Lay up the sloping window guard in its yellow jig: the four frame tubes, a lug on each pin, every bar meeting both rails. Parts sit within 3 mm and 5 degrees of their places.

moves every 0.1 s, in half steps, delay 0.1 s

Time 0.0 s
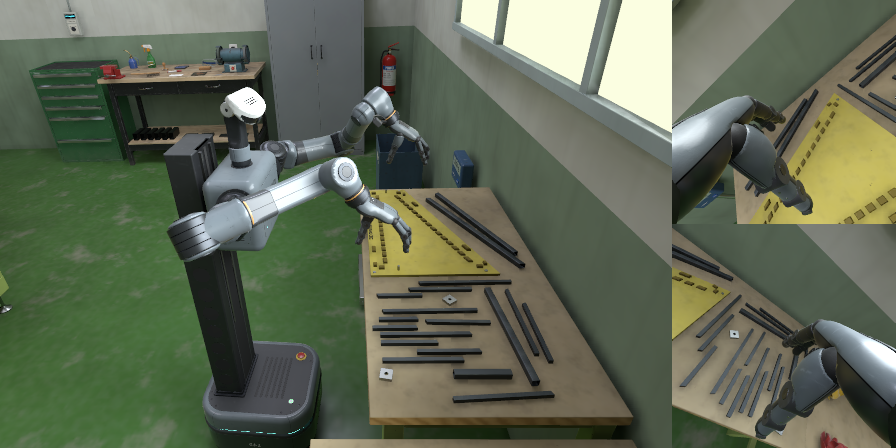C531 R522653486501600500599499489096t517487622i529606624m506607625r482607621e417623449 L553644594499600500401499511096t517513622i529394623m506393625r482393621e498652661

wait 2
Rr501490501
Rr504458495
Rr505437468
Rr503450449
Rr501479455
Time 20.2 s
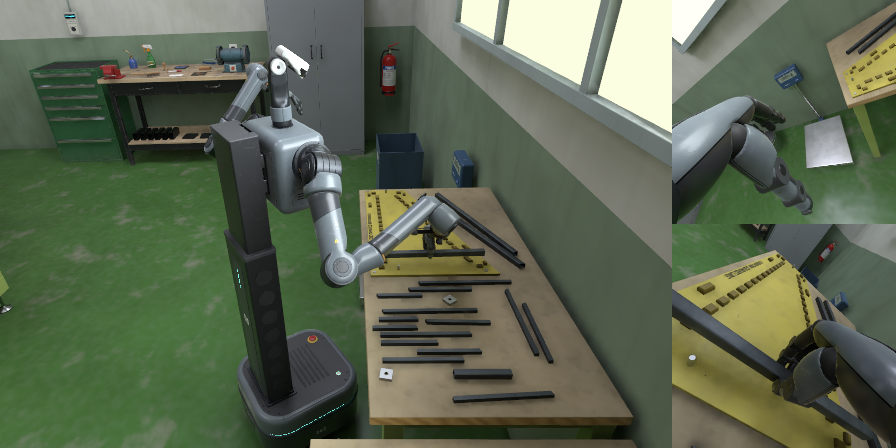C531 R570712556502600504504496600014t516534623i525564624m506564624r487542557e493679491 L441641731505600501406505465096t517513622i529394623m506393625r482393621e373657676

R503514495496502501500m500483492r500501499
R501512496
R499510498
R498510501
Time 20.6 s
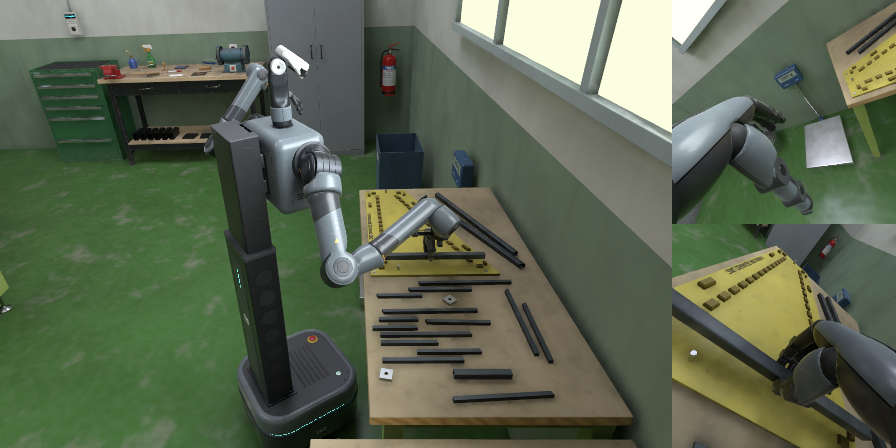C531 R570714555501600502505498600014t516534623i525564624m506564624r486543556e493679491 L441641731505600501406505465096t517513622i529394623m506393625r482393621e373657676

R498510501
R500510500
R500508500
R500508500
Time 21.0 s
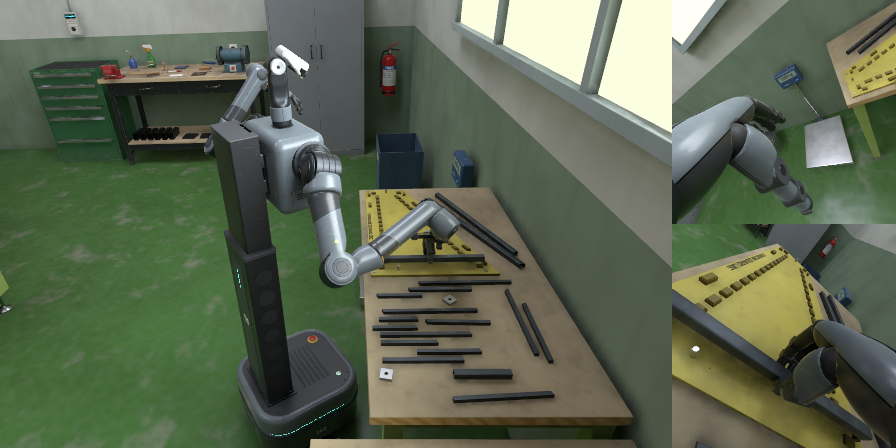C531 R570717555501600502505498600014t516534623i525564624m506564624r486543556e493680492 L441641731505600501406505465096t517513622i529394623m506393625r482393621e373657676

R500510500
R500510500
R498508501
L502500499
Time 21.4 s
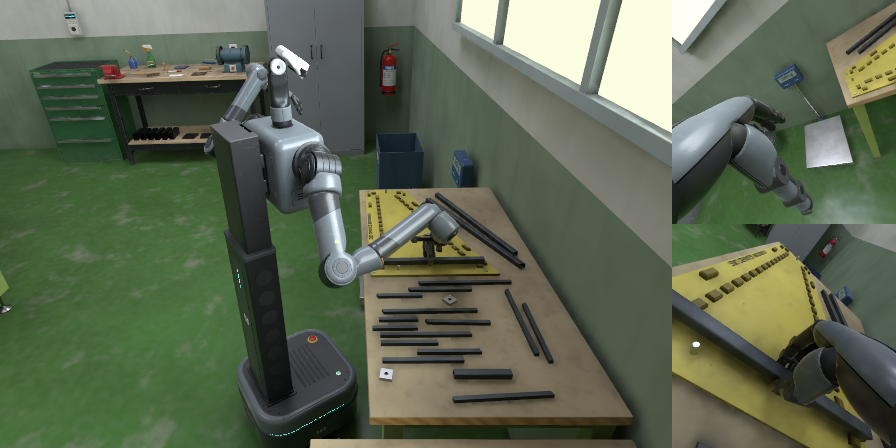C531 R570720555501600502505498600014t516534623i525564624m506564624r486543556e492680492 L441641731505600501406505465096t517513622i529394623m506393625r482393621e373657676

R499500498
hold
L498500501
R500500500t505527489i499485495m500487494
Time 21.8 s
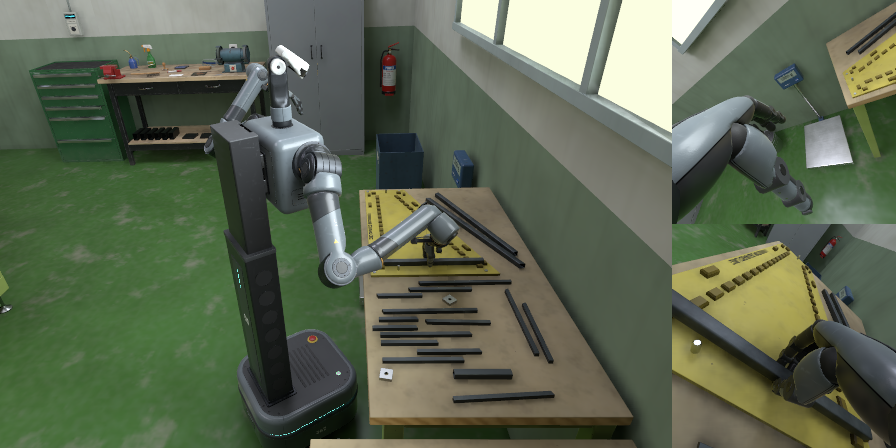C531 R570720555501600502505498600014t516534623i525564624m506564624r486543556e492680492 L441642731505600501406505465096t517513622i529394623m506393625r482393621e373657676

R500502500t502510497i500495498m500495498
Rt500499500i500501500m500501500
R499498498t500499500i500501500
R499494498t500499500i500502500m500502500
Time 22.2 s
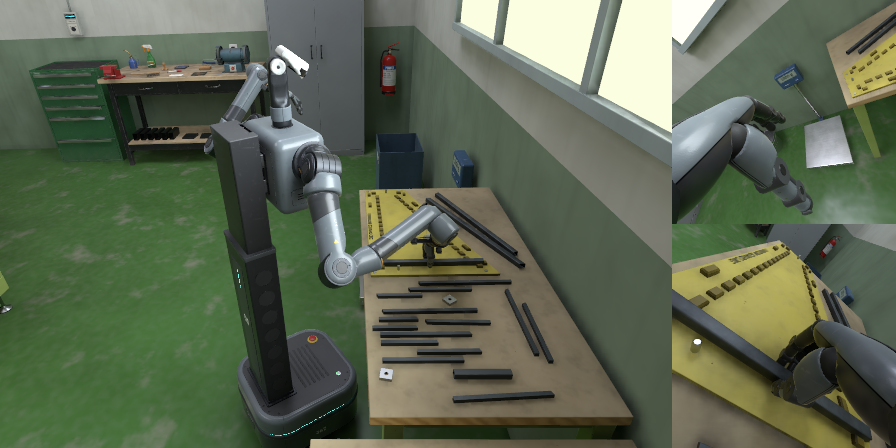C531 R570720555501600502505498600018t516532624i525566625m506566624r486543556e492680492 L441641731505600501406505465096t517513622i529394623m506393625r482393621e373657676

R500482500t500499500i500502500m500502500
R501468502t500496500i500503500m500503500
R506456507500504500500i500503500
R513452517501508502500t500495500i500501500m500501500r500499503
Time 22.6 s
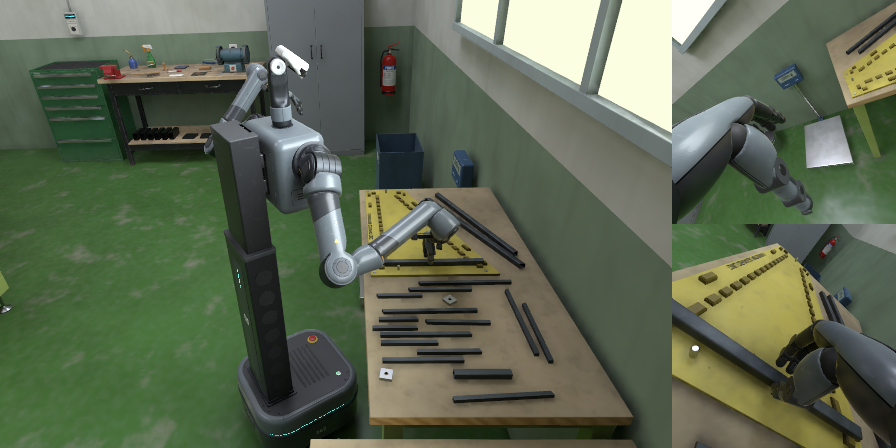C531 R571714555501600502506498600024t516528624i526569625m506569624r486543556e494679491 L441641731505600501406505465096t517513622i529394623m506393625r482393621e373657676

R529462540500516500500t501497500i500499500m500499500r500499505
R545480561500526500500r500499505 L500500500
R560492577500536500500r500499506e550524547
R569498587502542499500r500499505e555528560
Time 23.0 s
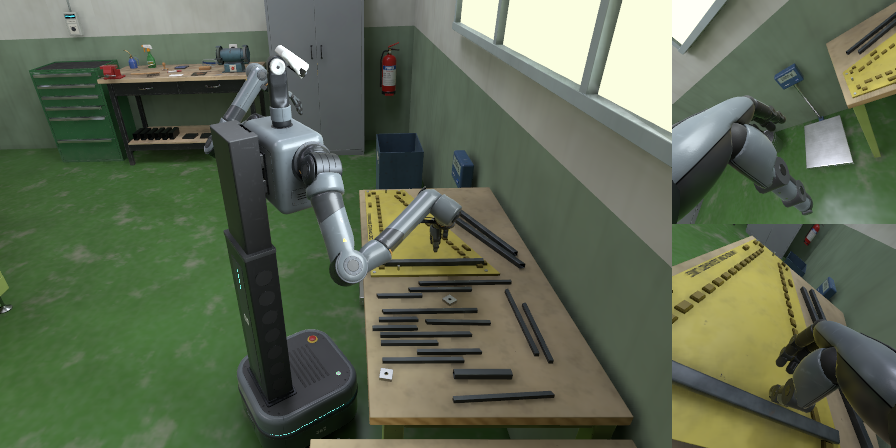C531 R580709567501600502525498597026t517526624i525568625m506568624r487541562e503682497 L441641731505600501406505465096t517513622i529394623m506393625r482393621e373657676

R570498593501544498500r500499504e557526566
R570500593501544498500e556522572
R573500595501544498500e555518583
R573500595501544498500e553514590
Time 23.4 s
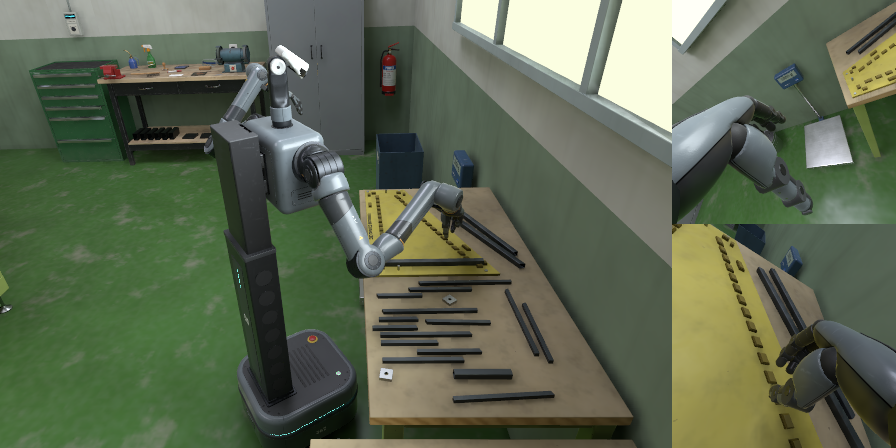C531 R593709585501600502551497586026t517526624i525568625m506568624r487540566e513686509 L441641731505600501407505465096t517513622i529394623m506393625r482393621e373657676

R571500595501544498500e552510594
R571500595499544498500e549502601
R571500595499544496500
R571500595501544496500
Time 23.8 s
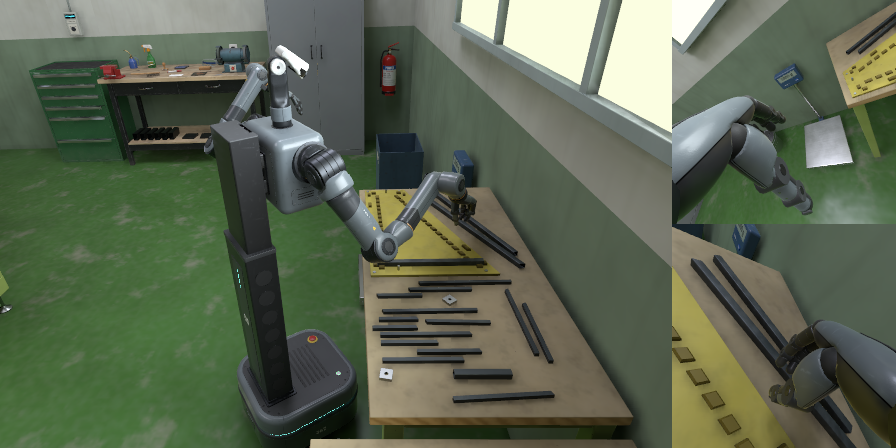C531 R611708608503600502579497562026t517526624i525568625m506568624r487540566e527687535 L441641731505600502407505465096t517513622i529394623m506393625r482393621e373657676

R567506588501540498500
R560512579501538498500 L500500500
R545520561501528498500
R529524538501518498500
